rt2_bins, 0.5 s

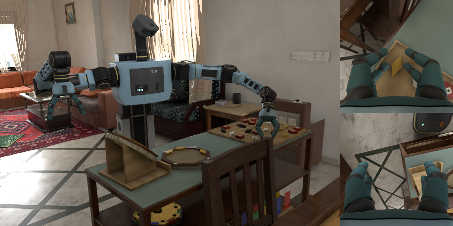R 337 -463 1061, 0 0 -100, 0 100 0, 112, tips 19 -66 131, 19 66 131, -19 66 131, -19 -66 131. L 582 415 875, 44 -41 -80, -68 -73 0, 34, tips 19 25 131, 19 -25 131, -19 -25 131, -19 25 131. Base. Camera 1605 -633 1342, -87 44 -24, 46 89 -4

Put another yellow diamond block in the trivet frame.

0 128 128 128 128 128 128 0 128 128 128 128 128 128 128 128 128 128 128 128 128 128 115 128 128 128 178 128 128 128 128 128 128 128 128 128 128 128 128 128 128 128
